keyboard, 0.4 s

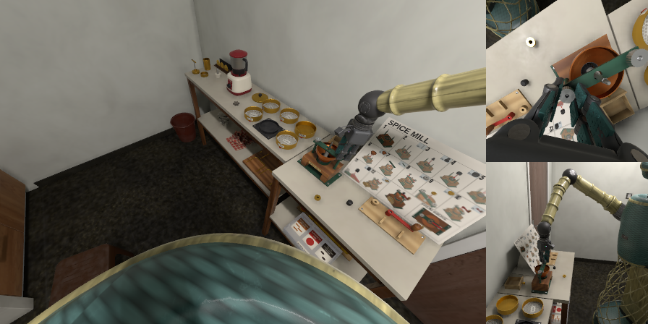R 415 565 520, -1 100 1, 17 -1 99, 23. Camera 731, 0 77 64, 100 0 0

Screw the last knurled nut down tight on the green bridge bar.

> e49 x23
